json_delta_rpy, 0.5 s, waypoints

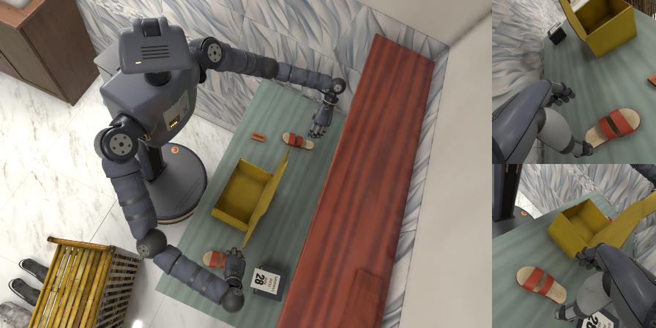R 572 -293 990, 0 0 -100, -39 92 0, 85, tips 15 -3 124, 21 97 126, 4 97 125, -12 97 122, -28 97 106. L 554 457 989, 0 0 -100, -31 95 0, 84, tips 15 3 124, 21 -97 126, 4 -97 125, -12 -97 122, -28 -98 106. Base. Camera 467 -408 2190, -5 39 -92, 82 54 18

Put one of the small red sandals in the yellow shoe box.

{"right": {"position": {"x": -3.7, "y": 13.0, "z": -136.2}, "thumb": {"thumb_x": 0.0, "thumb_y": -0.2, "thumb_z": 0.0}, "index": {"index_x": -0.1, "index_y": 0.4, "index_z": -0.2}, "middle": {"middle_x": -0.1, "middle_y": -0.1, "middle_z": 0.0}, "ring": {"ring_x": 0.0, "ring_y": -0.2, "ring_z": 0.0}, "little": {"little_x": -0.3, "little_y": -0.4, "little_z": 0.6}}, "left": {"position": {"x": -1.4, "y": -0.9, "z": -134.6}, "rotation": {"roll": 0.0, "pitch": -0.1, "yaw": 0.0}, "thumb": {"thumb_x": 0.1, "thumb_y": 0.2, "thumb_z": 0.0}, "index": {"index_x": 0.0, "index_y": 0.3, "index_z": -0.6}, "middle": {"middle_x": 0.0, "middle_y": 0.6, "middle_z": 0.0}, "ring": {"ring_x": 0.0, "ring_y": 0.2, "ring_z": 0.0}}}
